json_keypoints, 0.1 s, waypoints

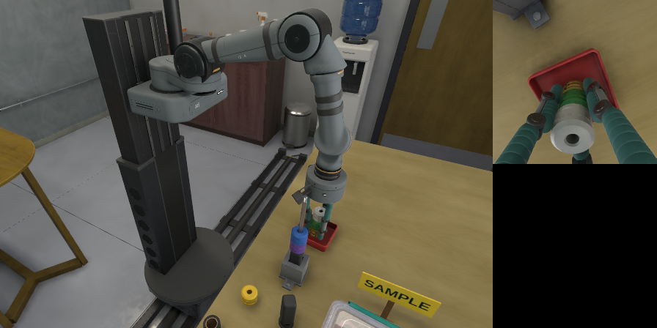R 580 -65 25, 1 0 -100, -97 -23 -1, 36. Camera 675 -681 654, -39 73 -57, 88 47 0
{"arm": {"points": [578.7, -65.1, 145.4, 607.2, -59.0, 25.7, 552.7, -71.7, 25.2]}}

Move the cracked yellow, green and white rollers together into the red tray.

{"arm": {"points": [578.6, -64.2, 143.2, 604.7, -59.4, 23.4, 554.2, -71.3, 23.1]}}
